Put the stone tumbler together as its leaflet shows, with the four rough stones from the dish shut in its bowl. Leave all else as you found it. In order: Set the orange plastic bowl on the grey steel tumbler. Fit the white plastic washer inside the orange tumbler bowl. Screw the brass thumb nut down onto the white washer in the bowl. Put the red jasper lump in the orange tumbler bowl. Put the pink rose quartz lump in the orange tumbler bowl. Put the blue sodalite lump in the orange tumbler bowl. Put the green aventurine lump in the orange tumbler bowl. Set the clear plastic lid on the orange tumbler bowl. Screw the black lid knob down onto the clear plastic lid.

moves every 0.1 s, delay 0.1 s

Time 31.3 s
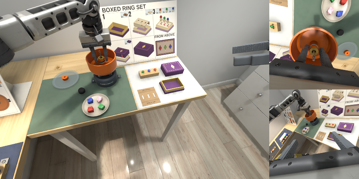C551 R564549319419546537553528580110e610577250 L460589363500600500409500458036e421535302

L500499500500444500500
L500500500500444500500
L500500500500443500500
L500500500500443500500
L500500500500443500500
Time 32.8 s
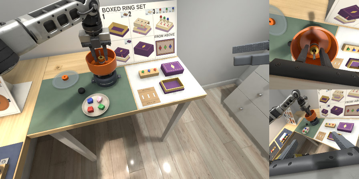C551 R564549319419546537553528580110e610577250 L461589363500600500595500531036e421538302

L500500500500443500500
L500500500500444500500
L500500500499444500500
L500500500499443500500
L500499500500443500500
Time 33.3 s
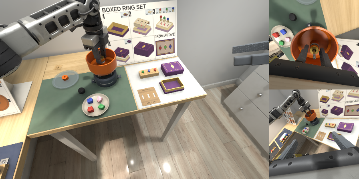C551 R564549319419546537553528580110e610577250 L461589363500600500522500598036e422540302

L500499500500443500500
L499500500500447500500
L500500500500466500500
L500500500
L500500500500498500500
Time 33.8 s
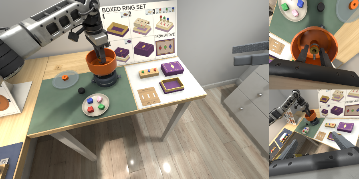C551 R564549319419546537553528580110e610577250 L461588363500600500435500576036e423541302

hold
hold
L500500500500523500464
L500500500500547500500
L500500499500557500500
L500500500500557500500
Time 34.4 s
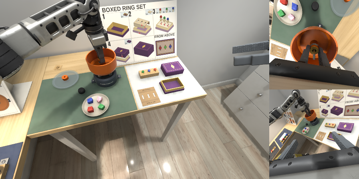C551 R564549319419546537553528580110e610577250 L461588363500600500473500596027e422540302

L500500500500557500500
L500500500500557500500
L500500500500556500500
L500500500500556500500
L500500500500557500500
